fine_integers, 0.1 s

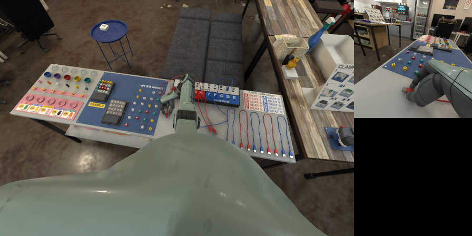R 546 190 19, -46 -5 -89, -10 99 0, 1, tips 20 42 149, 22 71 150, 8 52 79, -13 50 70. Base. Camera 92 14 861, 45 11 -88, 23 -97 0
54649,19029,1901,1394,-26575,355,67,2039,4200,14873,2154,7109,15025,826,5244,7854,-1328,4995,6957,0,0,0

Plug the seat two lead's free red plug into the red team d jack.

54655,19034,3489,1399,-26572,346,22,2041,4983,14641,2260,6306,14725,823,5331,7714,-1327,5047,6843,-14,0,-2
